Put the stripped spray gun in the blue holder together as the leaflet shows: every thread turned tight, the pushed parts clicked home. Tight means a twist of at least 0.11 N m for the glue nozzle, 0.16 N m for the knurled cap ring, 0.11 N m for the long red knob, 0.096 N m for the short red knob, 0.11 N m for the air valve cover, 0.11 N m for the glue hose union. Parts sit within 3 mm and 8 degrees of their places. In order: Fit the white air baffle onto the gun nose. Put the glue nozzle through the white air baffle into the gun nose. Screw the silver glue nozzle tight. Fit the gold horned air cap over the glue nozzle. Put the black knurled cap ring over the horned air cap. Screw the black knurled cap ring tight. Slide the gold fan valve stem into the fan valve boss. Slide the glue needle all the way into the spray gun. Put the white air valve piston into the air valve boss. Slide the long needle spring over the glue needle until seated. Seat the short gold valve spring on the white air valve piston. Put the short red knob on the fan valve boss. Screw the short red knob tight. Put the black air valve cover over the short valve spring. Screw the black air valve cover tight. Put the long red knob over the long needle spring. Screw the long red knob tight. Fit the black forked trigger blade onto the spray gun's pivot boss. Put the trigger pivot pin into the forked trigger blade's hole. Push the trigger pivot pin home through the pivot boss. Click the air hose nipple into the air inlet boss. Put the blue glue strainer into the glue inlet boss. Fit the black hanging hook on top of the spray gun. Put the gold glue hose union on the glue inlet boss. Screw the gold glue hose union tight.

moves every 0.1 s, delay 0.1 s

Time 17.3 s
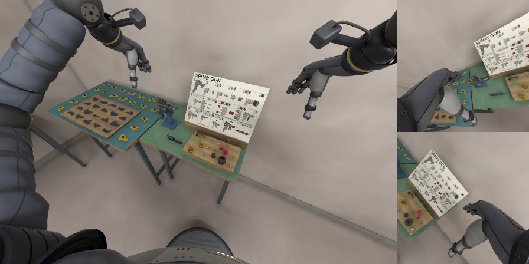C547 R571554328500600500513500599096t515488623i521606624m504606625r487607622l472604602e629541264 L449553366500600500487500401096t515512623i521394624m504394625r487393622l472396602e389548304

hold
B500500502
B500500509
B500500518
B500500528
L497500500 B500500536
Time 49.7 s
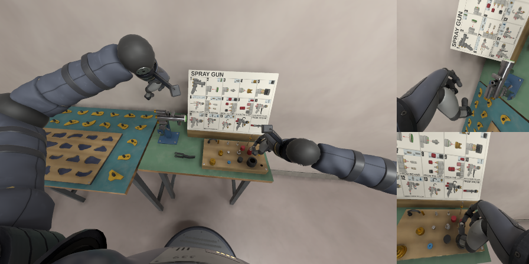C547 R557616333455588519547505588006t518532607i518560608m506544563r490542557l478542551e632562256 L459567361453585524455500411017t517476606i517430607m506457575r490460566l478461560e396549309

R459483520508494522500
R457483520508494521500
R456483519508494522500e487517519
R455483517508493522500
R454483515508493523500
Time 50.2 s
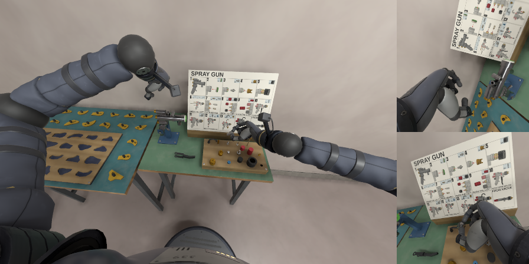C547 R530604346420556524533507594006t518532607i518560608m506544563r490542556l478542551e625571267 L459567361453585524455500411017t517476606i517430607m506457575r490460566l478461560e396549309

R453484513507493523500
R455487511507492522500
R458490509507492521500
R462494506506493519500
R466497505506494516500
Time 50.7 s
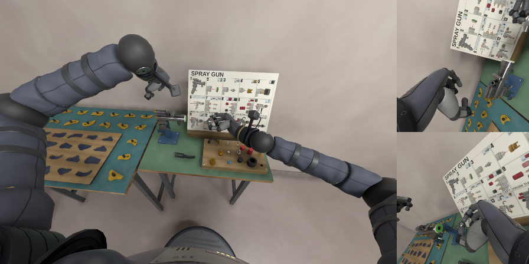C547 R505595352403517515516504599006t518532607i518560608m506544563r490542556l478542551e611592274 L459567361453585524455500411017t517476606i517430607m506457575r490460566l478461560e396549309

R472499504505496512500
R478500502503497509500
R484501501
R490501501
R496500500
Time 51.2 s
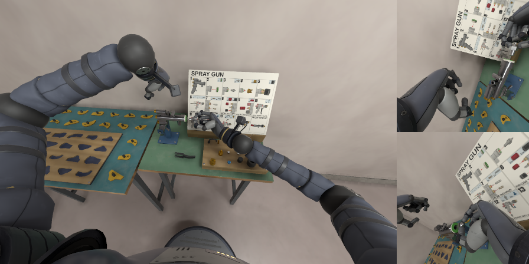C547 R493594353400500509509500600006t518532607i518560608m506544563r490542556l478542551e599603275 L459567361453585524455500411017t517476606i517430607m506457575r490460566l478461560e396549309

R498499499
hold
hold
R500500500500500501500
R499500500500500504500
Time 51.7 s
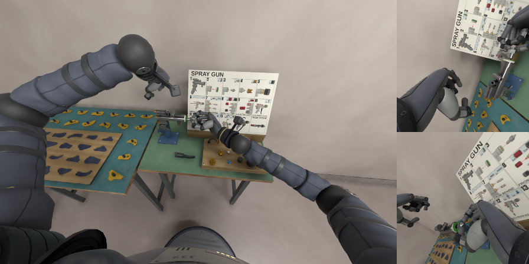C547 R492594353400500509509500600006t518532607i518560608m506544563r490542556l478542551e599604275 L459567361453585524455500411017t517476606i517430607m506457575r490460566l478461560e396549309

R498500500501500507500
R497500500501500505500
R497500500500500502500
R498500500
R498500500498500500500
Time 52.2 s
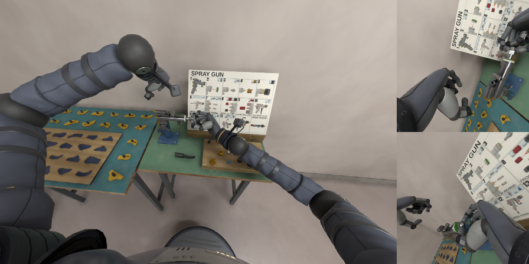C547 R491593354401493509509500600006t518532607i518560608m506544563r490542556l478542551e595608273 L459567361453585524455500411017t517476606i517430607m506457575r490460566l478461560e396549309

R497500500491500501500
R497500500481500502500e510480513
R498500499473500502500
R500500499471500502500
R501500499480500501500
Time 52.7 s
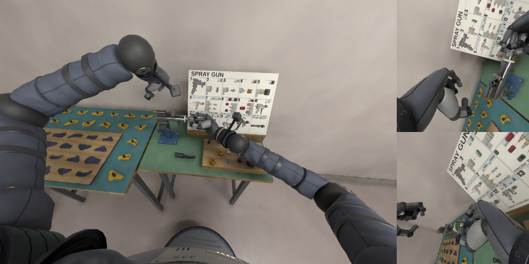C547 R490594354401492511509526596006t518532607i518560608m506544563r490542556l478542551e599601278 L459567361453585524455500411017t517476606i517430607m506457575r490460566l478461560e396549309

R501500500491500500500
Re500500501
Rt499505496m500501500
hold
hold
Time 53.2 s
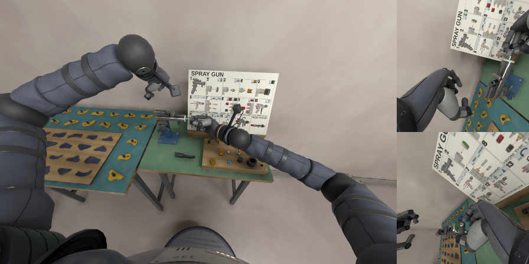C547 R490594354401493513508544589006t518532607i518560608m506545563r490542556l478542551e601596281 L459567361453585524455500411017t517476606i517430607m506457575r490460566l478461560e396549309

R497500500t499506496i502491495r500501500
R494500500500499500500
R494500500
R495500501497500501500
R496500500483499502500
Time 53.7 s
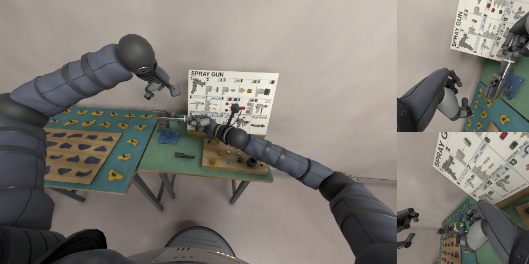C547 R488594354401493512508544590006t517532607i518560608m506545563r490543556l478542551e599596282 L459567361453585524455500411017t517476606i517430607m506457575r490460566l478461560e396549309

R496500500469498503500
R496500500462497504500
R496501501461497504500e500466518
R496501501462497504500e491491511 L498500500
R496501501460497504500e486502509
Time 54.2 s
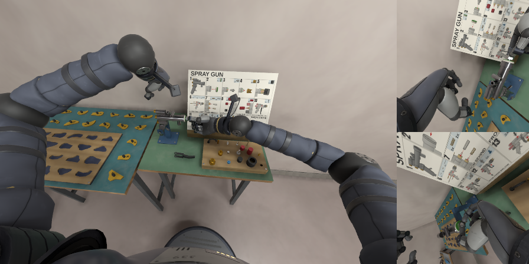C547 R488594354401493513500587549006t516532607i519560608m506545563r490543556l478542551e600581291 L459567361453585524455500411017t517476606i517430607m506457575r490460566l478461560e395549310

R496500500453496505500
R496500500446495506500
R496500500443495507500
R496500500443495507500t501505497i501494497e469496517 L499501501
R496499501443495507500t500501499i500498499
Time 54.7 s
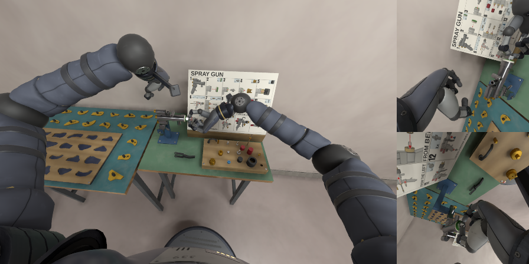C547 R488593353401493513489594468006t516532607i519560608m506545563r490543556l478542551e591581296 L459567361453585524455500411017t517476606i517430607m506457575r490460566l478461560e395549309

R497499501453496506500t500499500i500501500
R497501500494500501500t500497501i500502500
R497502499535503496500t500495502i500503500 L500500500
R499501498553504494500t500494501i499505500m500500501
R501501499556504493500t500495500i499505500m500499505r500500503l500500503e532495486
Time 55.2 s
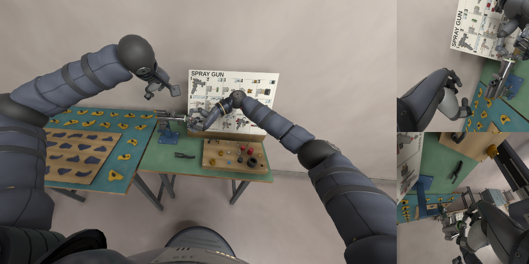C547 R487593353401493513487577438010t516529607i518562608m506545563r490543556l478542551e586580298 L459568361453585524455500411017t517476606i517430607m506457575r490460566l478461560e396549309

R501502500557504493500t501496499m500500506r500498506l501498505
R501501501555504493500t501499499m500500506r500499504l500499503
R500500501548504494500t501502500m500500505r500498505l501498505e519496490
R500500501542503496500m500499504r500498504l501498503
R500500500540502496500t500502500m500499504l501499503e505523486
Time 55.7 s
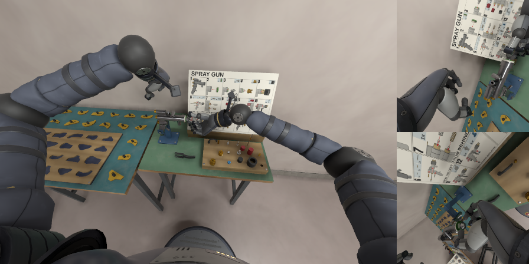C547 R487594353401493513498594534017t517524607i518567608m506545570r490541562l478540556e600579292 L459567361453585524455500411017t517476606i517430607m506457575r490460566l478461560e396549309

R500500499540503496500r500500502e494550476
R501500501542504496500e487559470
R502501503546505495500l500500501
R501500503552505495500
R501500502555505494500
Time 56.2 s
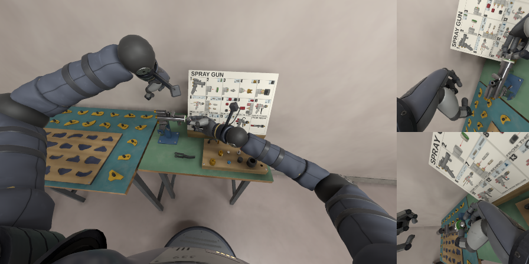C547 R487594354401493511508531595014t517526607i517567608m506544574r490540566l479539559e594606276 L459567361453585524455500411017t517476606i517430607m506457575r490460566l478461560e396549309

R501501501556505494500t500501500i500499500
R501502501556505495500t500505500i500495500
R501502501555505495500
R501502501540505496500i501495500
R500502501518503499500i501495500
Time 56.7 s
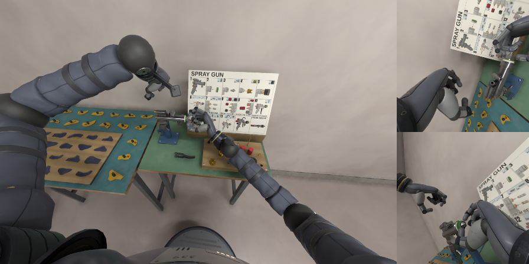C547 R487593354401493511513440579009t517530607i518563608m506544574r490540566l479539560e576622267 L459567361453585524455500411017t517476606i517430607m506457575r490460566l478461560e396549309

R500501501490499502500t500497500i500495500 L500500500
R500500500463497505500t500499499i500499499
R500501499448496506500t501503498i501497497m500500498r500500499l500501498
R500501498444496506500t501507497i501494496m500500497r500500497l501500497
R500501499444496506500m500500497l501500497
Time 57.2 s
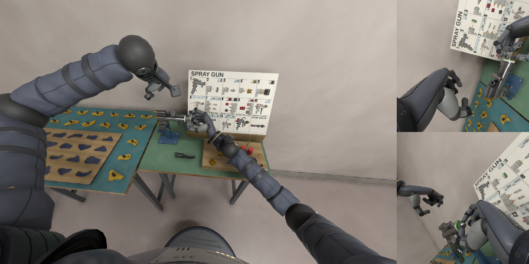C547 R487594354401492512513478597007t517531606i518561607m506544573r490540565l479539559e587615270 L459568361453585524455500411017t517476606i517430607m506457575r490460566l478461560e396549309

R500501499444496506500t500507497i501491496m500500497r500500497l501500497e536446537
R500501499447496505500m500500497r500500497
R500501499452496504500m500500497l500500498
R500500500455496504500m500500497r500500497l500500498
R501500500456496505500e500471519
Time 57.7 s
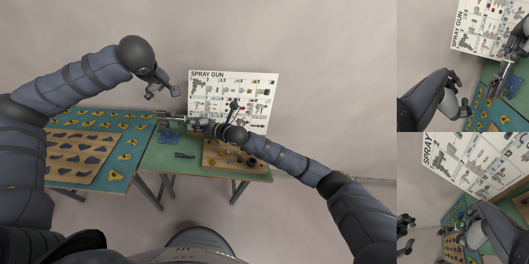C547 R487594353401492513505564577006t518531607i518560608m507544569r490540561l479539555e599593284 L459568361453585524455500411017t517476606i517430607m506457575r490460566l478461560e396549309

R501500501457497505500m500500497r500501497l500501498
R500500501454496505500
R500500501449495506500m500500497l500501498
R500500501446495507500r499501498
R500500501444496507500e472497516
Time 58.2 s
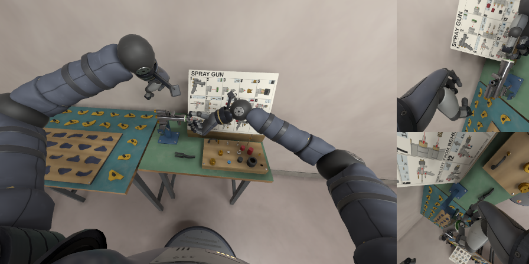C547 R487593353401493513493600500006t518531607i518560608m507544565r491541558l479540552e595583293 L459567361453585524455500411017t517476606i517430607m506457575r490460566l478461560e396549310

R500500502444496507500m500501499r499501499l500501499
R500500502445496507500
R500500502457497506500
R499501502479499503500
hold
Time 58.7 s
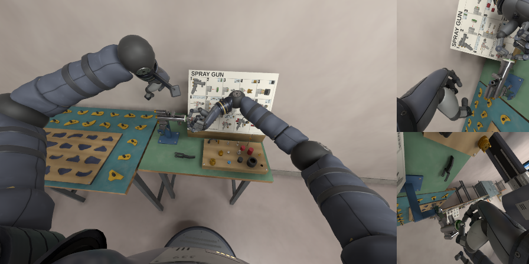C547 R487593352401493512486554417006t517531607i518560608m507545563r490542556l478542551e580583300 L459568361453585524455500411017t517476606i517430607m506457575r490460566l478461560e396549309

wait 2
Rt500504498i501496498
Rt499500500i500499500
Rt500498500i500501500
Rt500497500i500503500
Rt500495501i499504500
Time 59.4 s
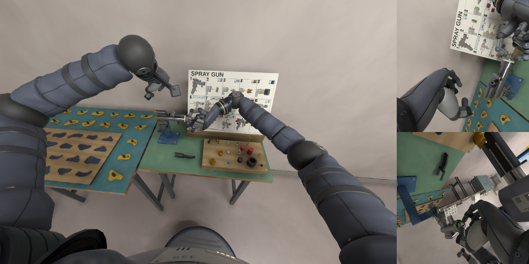C547 R487593353401493512486550414008t517530607i518561609m507545563r490542556l478542551e578583301 L459567361453585524455500411017t517476606i517430607m506457575r490460566l478461560e396549309

Rt500494501i499507500m500499503r500499502l500499501
Rt500497499i499505499m500499506r501497503l501497503
Rt501500499r500499506l501498505
Rt500502499m500500506r500500504
Rm500500505r500499503l500500502
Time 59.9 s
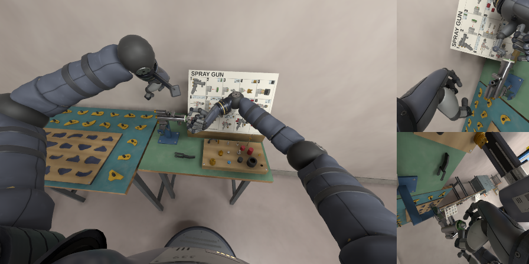C547 R487593353401493512486550414015t517525607i517568608m507544569r490540561l479539555e578583301 L459567361453585524455500411017t517476606i517430607m506457575r490460566l478461560e396549309

R500500500513501499500m500500504r500500502l500500502
R500501499535502496500m500500503r500500502
R501501499550504494500r500500502e533494490
R502501499555504493500r500500502l500500502 L501499499
R501502500556504493500r500500502
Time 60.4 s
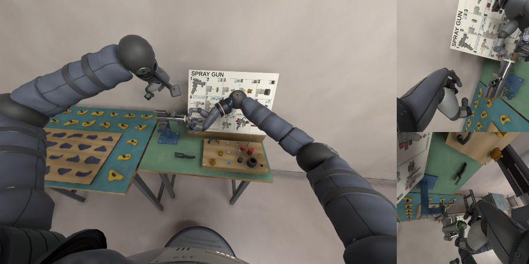C547 R487593353401493512487583445014t517527607i517568608m507544574r490540564l478539557e586582298 L459568361453585524455500411017t517476606i517430607m506457575r490460566l478461560e396549309

R500502500556504493500i500499500
R500501501553504494500l501500501
R501501501547504495500e518500488
R501501500543504495500
R499500499543503495500e499536480
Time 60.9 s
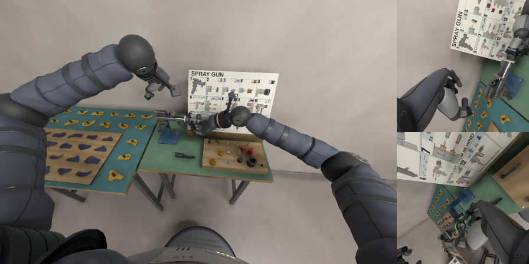C547 R487594353401493512498591542014t517527607i517567608m507544574r490540566l479539559e599583290 L459567361453585524455500411017t517476606i517430607m506457575r490460566l478461560e396549309

R499501500544503495500e487560470
R501501503546505495500
R502501504551505495500
R501501503554505495500
R501502502555505495500
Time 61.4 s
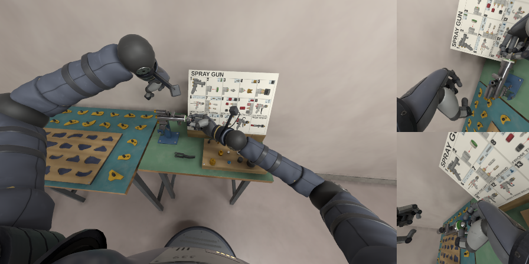C547 R487593354401493511509525596014t517527607i517567608m507544574r490540566l479539559e594606277 L459567361453585524455500411017t517476606i517430607m506457575r490460566l478461560e396549309

R501502502556505495500t501505500i501495500
R500502502556505494500
R500502501544505496500i501495500
R500502501522503499500t500498500i500495500
R500502501495500501500t499497500i500495500
